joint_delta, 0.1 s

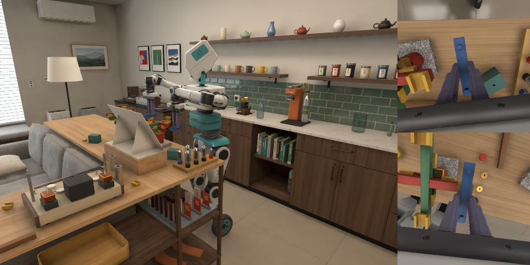R joints 116 31 -99 94 -67 93 41, 458 -128 245, 0 0 -100, 36 -93 0, 19. L joints 103 39 -88 118 -76 94 -80, 370 130 189, -1 -1 -100, -36 93 0, 19. Torso joints 408. Base. Camera 1136 1720 661, -49 -82 -28, -86 52 0

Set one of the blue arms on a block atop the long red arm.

R495502497506495494503489 L500500500500500500500489 B500500500
